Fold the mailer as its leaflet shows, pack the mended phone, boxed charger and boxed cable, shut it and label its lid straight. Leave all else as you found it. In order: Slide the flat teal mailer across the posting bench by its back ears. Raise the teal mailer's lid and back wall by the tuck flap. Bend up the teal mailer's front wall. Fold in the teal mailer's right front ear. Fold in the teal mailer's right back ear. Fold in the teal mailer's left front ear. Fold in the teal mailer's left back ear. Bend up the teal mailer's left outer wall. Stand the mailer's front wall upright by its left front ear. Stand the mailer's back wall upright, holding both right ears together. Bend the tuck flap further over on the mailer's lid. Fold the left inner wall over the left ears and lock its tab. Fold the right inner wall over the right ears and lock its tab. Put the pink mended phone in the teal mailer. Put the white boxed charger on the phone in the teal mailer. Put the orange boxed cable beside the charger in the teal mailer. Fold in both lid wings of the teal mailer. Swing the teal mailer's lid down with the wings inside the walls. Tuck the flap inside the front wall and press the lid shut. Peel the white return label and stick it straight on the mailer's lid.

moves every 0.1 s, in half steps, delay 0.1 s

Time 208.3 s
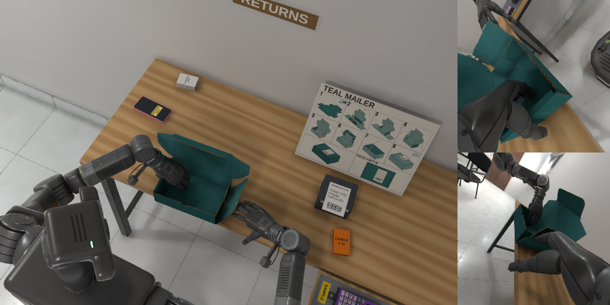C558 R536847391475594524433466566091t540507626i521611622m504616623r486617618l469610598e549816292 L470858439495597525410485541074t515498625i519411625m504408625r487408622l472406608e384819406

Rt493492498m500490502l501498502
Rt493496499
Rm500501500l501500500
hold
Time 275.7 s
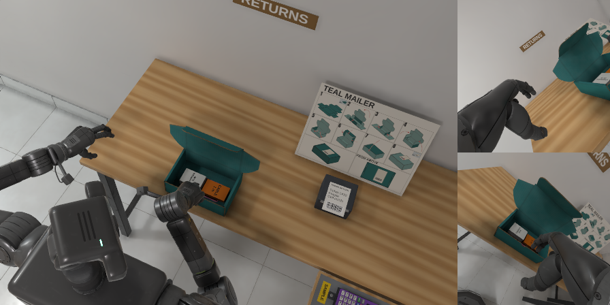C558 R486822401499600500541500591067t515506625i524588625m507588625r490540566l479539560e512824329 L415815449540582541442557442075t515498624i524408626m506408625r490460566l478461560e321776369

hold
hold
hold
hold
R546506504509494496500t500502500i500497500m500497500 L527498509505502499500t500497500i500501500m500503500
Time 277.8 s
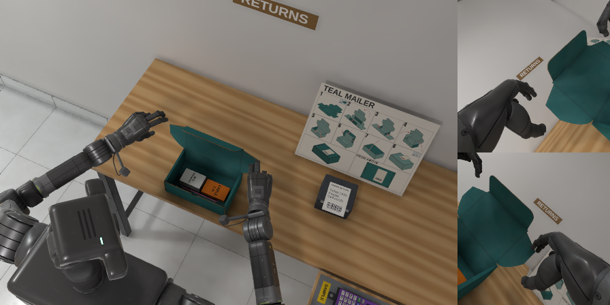C558 R542818425513570570493430571062t515508624i524585625m507586625r490540566l479539560e548812297 L461813469555557561445580475062t515492624i524415626m506414625r490460566l478461560e359807387

R526472559528484488500 L550498541505502499500
R524480579518490492500 L547498546
R519488590509494496500 L539496548
R511492564 L524496530501500498500
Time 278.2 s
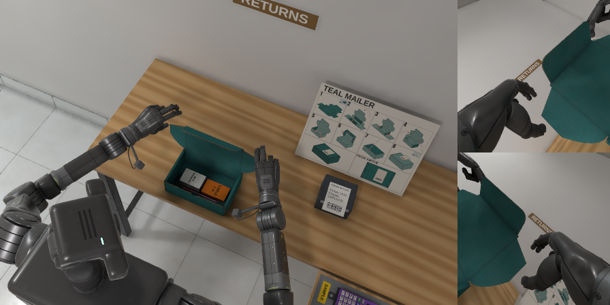C558 R547813438511555583480419556062t515508624i524585625m507586625r490540566l479539560e551808308 L472812477557554563446581480062t515492624i524415626m506414625r490460566l478461560e370807394

R504496525
hold
hold
hold
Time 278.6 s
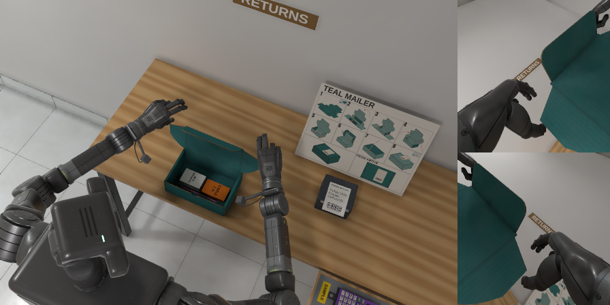C558 R549812447510553584479419554062t515508624i524585625m507586625r490540566l479539560e552806316 L475812481557553563446582480062t515492624i524415626m506414625r490460566l478461560e374806397

L499500502
hold
R497500501
R497498498
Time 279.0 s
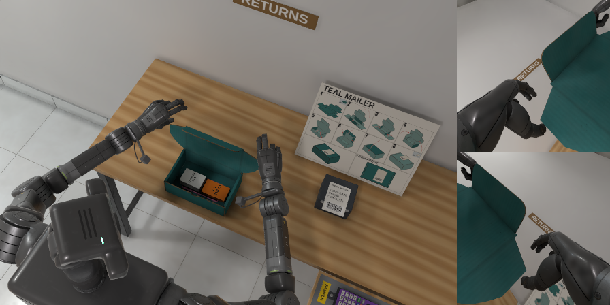C558 R549812447510553584479419554062t515508624i524585625m507586625r490540566l479539560e551806316 L475812481557553563446582480062t515492624i524415626m506414625r490460566l478461560e374806397

hold
hold
hold
R490498501502500501500 L507498492
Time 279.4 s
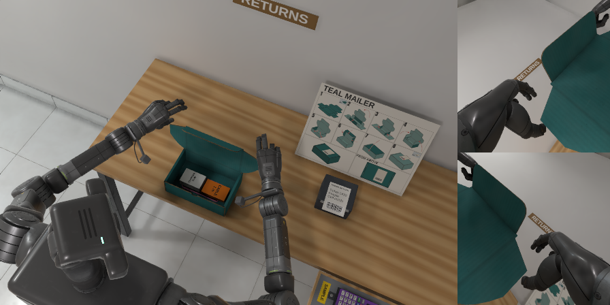C558 R548812447510553584479419554062t515508624i524585625m507586625r490540566l479539560e551806316 L475812481557553563446582480062t515492624i524415626m506414625r490460566l478461560e374806397

R482498503 L514498487
R476498502 L516496481500502500500
R476496498502496501500 L511494481498504499500
R478496494502494501500 L508496479498506499500
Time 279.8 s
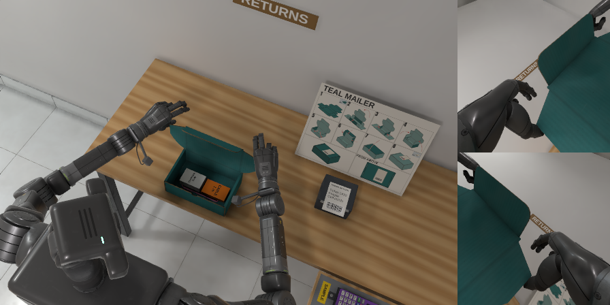C558 R545812448509553584480418554063t514507624i524585625m507586625r490540566l479539560e549807317 L477812479557553562446582480063t513493624i524415626m506414625r490460566l478461560e376807396

R477494491501494503500 L507496476499506497500t503498500
R477494489501494503500t505503500 L506494474499506497500t505497501
R473494487t507504501 L505494471t508496501
R471496483t510506501 L506494466499502497500t510494501
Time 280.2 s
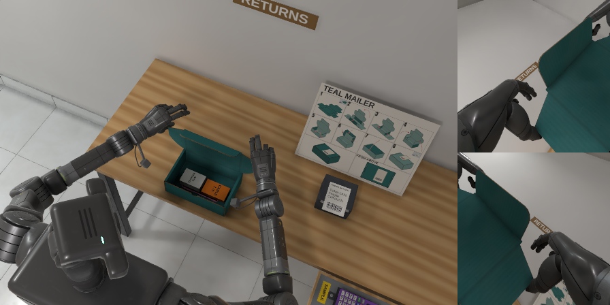C558 R543812446506553585478418553066t508504623i524585625m507586625r490540566l479539560e551806315 L477812476560553560445582482066t508496623i524415626m506414625r490460566l478461560e373806396

R468496479t511507501 L506496462t511493501
R465496477502504504500t513509501 L506496462499496497500t513491502
R474498478502510501500t511507501 L500498468500490500500t511493501
R485500486500510500500 L498500480500490500500t507494501
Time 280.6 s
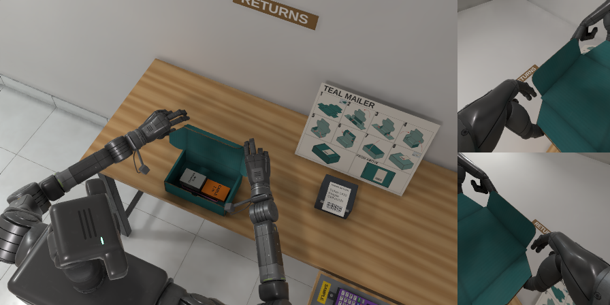C558 R538812441506553585478418552061t516509624i524585625m507586625r490540566l479539560e549809311 L477812469560553560445582482062t516491625i524415626m506414625r490460566l478461560e371808393

R494498494
L502498497499498497500t502498500
Rt501501500 Lt501499500
Rt500500501 Lt500500499
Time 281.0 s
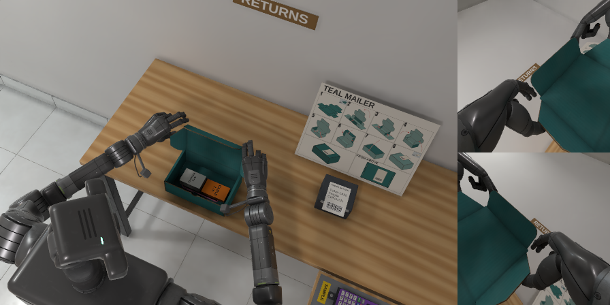C558 R537812440509553584480418554059t520511625i524585625m507586625r490540566l479539560e545813309 L477812468558553562446582480059t520489625i524415626m506414625r490460566l478461560e373812388

Rt499499500 Lt499500500
R490498497500502500500t498499500 L503498490500498500500t498501500
R477496491500506500500 L509498480500496500500t498501500
R468494491500508500500t499500500 L515494470500494500500
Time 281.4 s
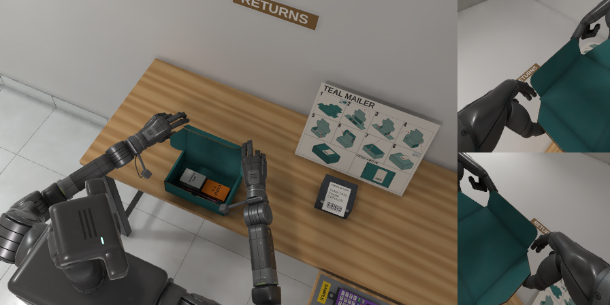C558 R536812440510553584480418554061t517509625i524585625m507586625r490540566l479539560e544813309 L477812467557553562446582480061t517490625i524415626m506414625r490460566l478461560e373813388

R466488491500508500500 L519488467500492500500t500501500
R465488496500508500500 L520488470500492500500
R463490499501508498500t500501500 L523490472500492500500
R469496501 L520494477
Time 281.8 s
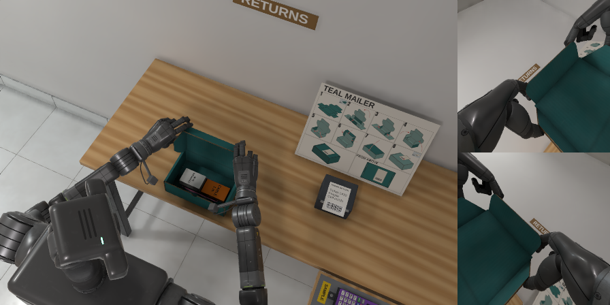C558 R530810439514553584483418555062t515508625i524585625m507586625r490540566l479539560e536819309 L481811461554554565447582477063t515493624i524415626m506414625r490460566l478461560e378818382

R482496499 L511494485
Lt502496500m500502500
Rt502504500i500498500m500498500 Lt502491500i500503500m500504500r500500498l501500498
Rt502508500i500496500m500496500r500500498l500500498 Lt502486500i500505500m500506499r500500497
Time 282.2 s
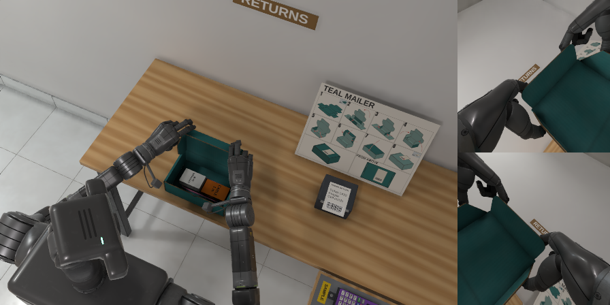C558 R527810439516553583483418555064t513507624i524585625m507586625r490540566l479539560e531821310 L483810459553554566447581476064t513494624i524415626m506415625r490460566l478461559e382820379

R497498501t502511500i500495500m500495500r500500497l501500497 L501498498t502498500i500499500m500498500r500500501l500500501
R495504501502500501500t503509500i500497500m500497500 L503502499503500499500t503501500i500498500
R494510503504500500500i500497500m500497500r500500497l501501497 L505508499504500498500r500500502
R493514505504500500500t503505500r500500497 L505514499505500496500t504501500m500499500
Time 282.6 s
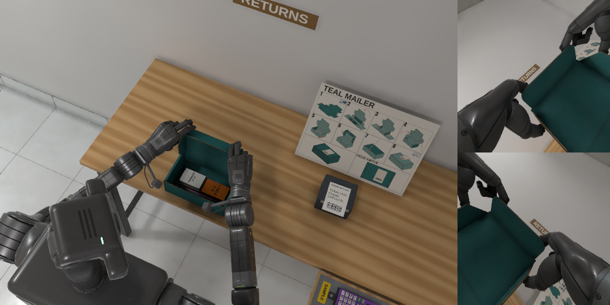C558 R527811439516552584484418555055t513511624i523581625m507581625r490540563l479539557e531821310 L483811459553553566447582477062t512492624i524415626m506415625r490460566l478461560e382820379

R491516504507498500500t502503500 L505518496503500495500
R488522488514496499500t502501500r500501499l500500499 L495522485509504489500t505501500
R484528472522494499500t502499500m500501500r500501501l500500501 L485522470516506481500
R480532456529494498500i501498500 L476526458520506477500t506500501
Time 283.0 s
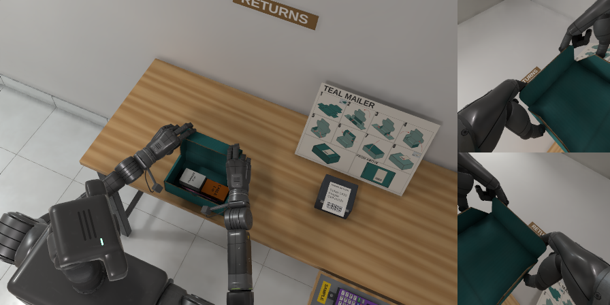C558 R525813438514545588482414547052t512514624i523583625m507579625r490540561l479540555e527823309 L483814457557546568451586482062t513492624i524415626m506415625r490460566l478461560e384822375

R480534451533492499500r500500502l500499502 L474530453524508475500
R481540449536492498500r500500502 L473534454525508473500
R483544453534492497500t503498500l500499502 L474538457523508472500t505500500
R483544453526494499500 L475540455518506478500
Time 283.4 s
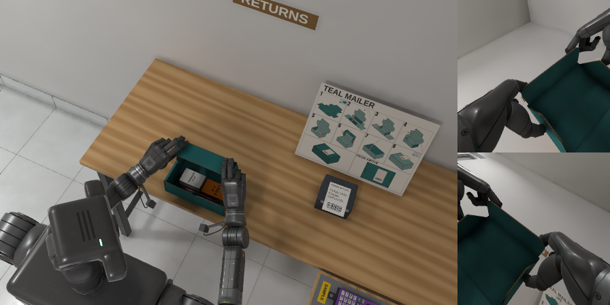C558 R521818428510523597479405524055t512513624i524585625m507581625r490541563l479539557e517827300 L478818448567524571467594499063t515492625i524414626m506415625r490460566l478461560e383827362

R485542459518498501500r500500501 L478538459514504485500
R490528473509500501500 L486524473i500502499
R497514489
Rr500500501
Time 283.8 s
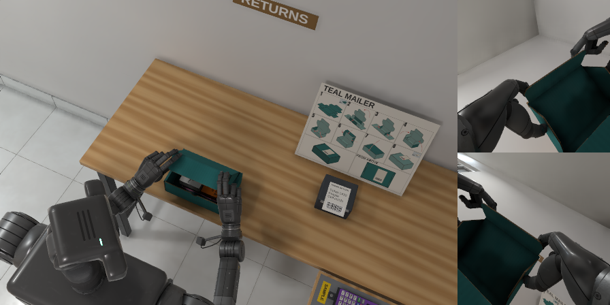C558 R518823421508511599478403513057t512511624i525585625m507582625r490541564l478539558e511828296 L474824442570512570476597508064t517493624i524414625m506415625r490460566l478461560e384828355

Lt502498500i500502500
Lt501498500
hold
Lt500497500
Rl500500501 L503502502i500502501
hold
Lt500497500
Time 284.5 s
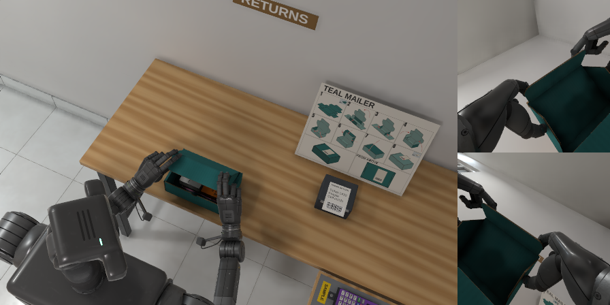C558 R518823421508511599478403513057t512511624i525585625m507582625r490541565l478539559e511828296 L474824442570512570476597508063t516492624i524414625m506415625r490460566l478461560e384828355

hold
hold
Li499503500
R499510490491502499500 L495506493496498507500t501497500
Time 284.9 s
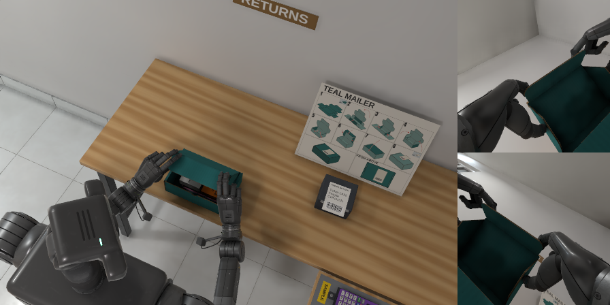C558 R518823421508511599478403513057t513511624i525585625m507582625r490541565l478539559e511828296 L474824442570512570476597508063t515492624i524414626m506415625r490460566l478461560e384828355

R497520470479504497500 L480516479490496517500i500504500
R495528458472506493500 L473524468487492527500
R492528458467508490500 L475524467489490531500
R489526463466510487500 L481524468490490533500
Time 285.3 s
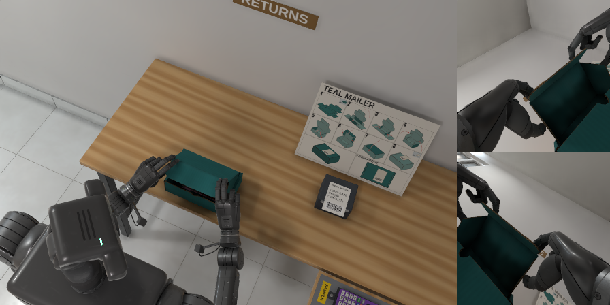C558 R517828415512524596475407526057t514511624i525584625m507582625r490541565l478539559e511828289 L471828437565526572463593500061t515491624i524415626m506415625r490460566l478461560e378828350

R488526470467512485500 L485524470490490533500t501500500
R486530473469512486500t500497500i499502500m500504500r500500501 L488528470490488533500t500502500
R484534472468512488500 L489534471490488533500t499502500
R484542472468512491500 L491540472487488530500i500501499
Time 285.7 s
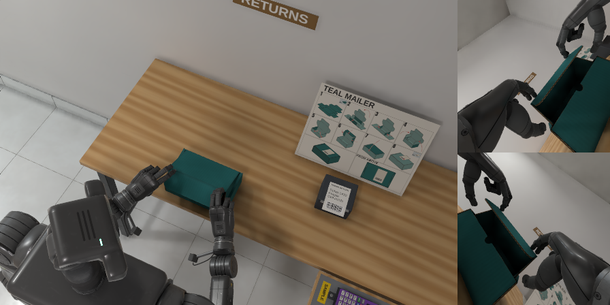C558 R515834409522544587470418549058t515510624i524585625m507583625r490541565l478539559e510827279 L467834431551544574443582491060t516491624i524416626m506415625r490460566l478461560e372827343

R485548478473512496500i500501500 L492548474486488524500
R492528490482508499500 L496530486486492515500
R500486504493502500500i500499500 L502488504495498504500i500501500
R506452517502498501500 L509452517501502498500
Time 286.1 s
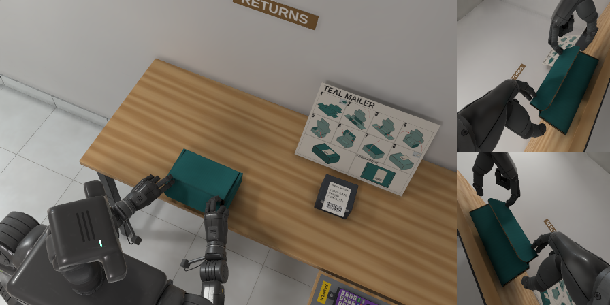C558 R513841404529556577471428563062t514509624i523587625m507585625r490541566l478539559e504826275 L465841426539557572433572480061t515491624i524416625m506415625r490460566l478461560e372826336

R511438525504498500500 L513440526i500500501
R513440529 L515440530501502498500
R515440530 L514442531i500499500
R516444532 L515444534i500499500
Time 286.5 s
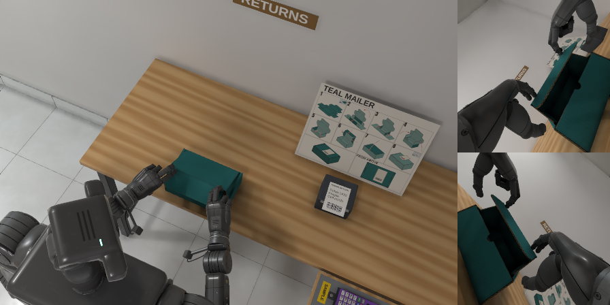C558 R515830409529555579471427562062t514508624i523586625m507585625r490541566l478539559e511826278 L467830431541555572434573482061t515491624i524416626m506415625r490460566l478461560e370826344

R518446536 L518446536
R516458532 L514458531i500499500
R508478518 L507478516
L502492504
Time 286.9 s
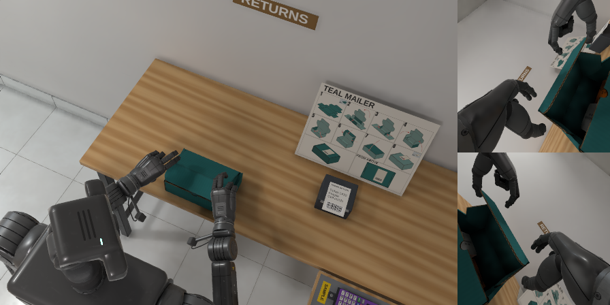C558 R518820415529555578471427562062t514508624i523586625m507585625r490541566l478539559e519826286 L470820437541555572434573482062t515491624i524415625m506415625r490460566l478461560e371825355

hold
hold
hold
hold
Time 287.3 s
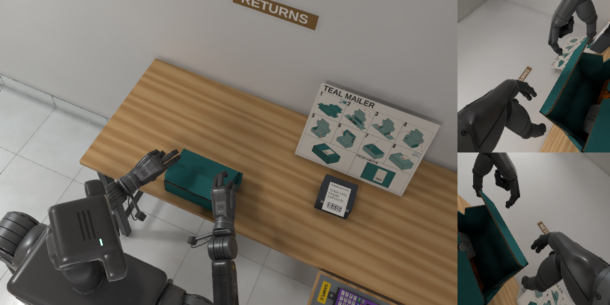C558 R518820415529555579471427562062t514508624i523586625m507585625r490541566l478539559e519826287 L470820437541555572434573482062t515492624i524415625m506415625r490460566l478461560e371825356

L499502502
hold
L499500502
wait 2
R500480493t501501500i500499500e519494495 L466488519t500504500i500496500m500496500
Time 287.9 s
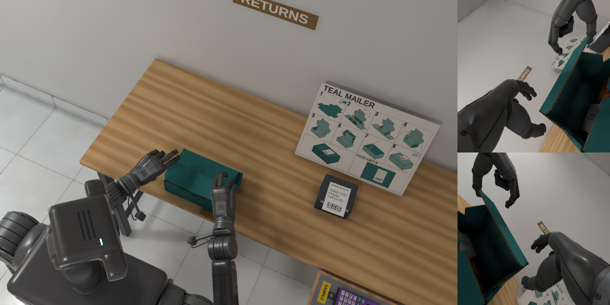C558 R518820415529555579471427562062t514508624i523586625m507585625r490541566l478539559e519826287 L470820437541555572434573482062t515492624i524415625m506415625r490460566l478461560e371825355

R497462485499500502500e523492493 L435478536496500502500
R488458488497504505500 L442482545485500505500
R478472499495508509500 L471498541473500510500
R471480506494510510500 L493508540465500512500
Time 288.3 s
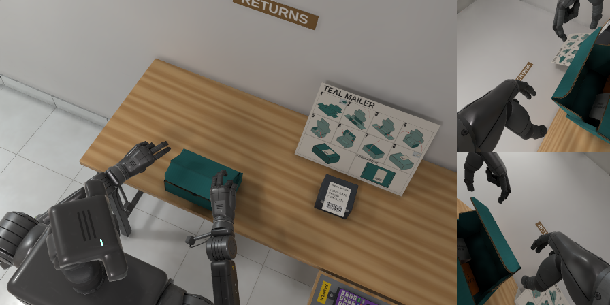C558 R516814413529556577474427563061t515509624i523585625m507585625r490541566l478539559e521825286 L461818444540561569432570477069t515495624i524411625m506411625r490460566l478461560e361820362

R467486509493510512500 L500512539464500514500
R465488512492512514500e450514534 L503514539462500513500
R463488511492512514500e460510537 L501516538461500515500
R466486510492512514500e469508537 L501516538461498515500
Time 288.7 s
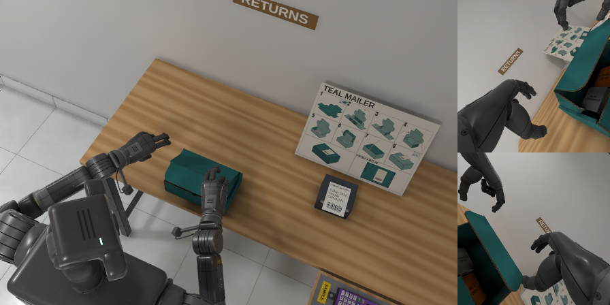C558 R509812415529563572485429568061t515509624i523585625m507585625r490541566l478539559e511828291 L460821451534579551427556461069t515495624i524411625m506411625r490460566l478461560e358811379

R466488510490512513500e471504538 L503516539464500514500
R465492512490512513500e474502540 L506516538464502514500
R467492513492512514500e476500541 L508516537467504513500
R469496514492512514500e480500542 L516520532472508512500
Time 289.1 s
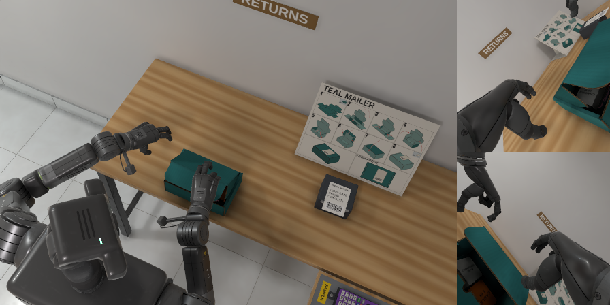C558 R502810417529570565497432574061t515509624i523585625m507585625r490541566l478539559e505829299 L460825458525593528422537449069t515495624i524411625m506411625r490460566l478461560e361803393

R470496515492512514500e484498544 L525524529478514510500
R470498515492512514500e485496545 L535530527484524507500
R470500515492512514500e486494543 L546532524491530504500
R472504516492512514500e490494545 L552536521497534501500
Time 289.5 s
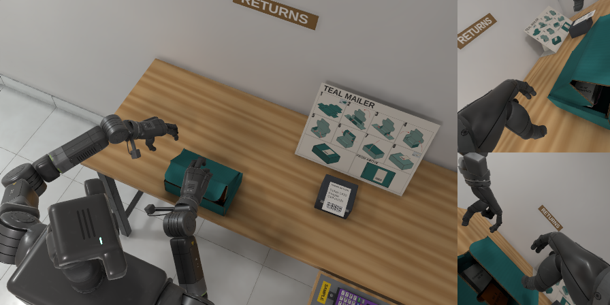C558 R495810420527576559510437577061t515509624i523585625m507585625r490541566l478539559e501829307 L465832464521597512414524455069t515495624i524411625m506411625r490460566l478461560e369798403

R473504519492512514500e492492546 L556538519500536500500
R475506520490512513500e493490547 L556540519500538500500
R473506519492512514500e493486547 L554540515500536500500
R473508519492512514500e496486546 L540540503501526498500
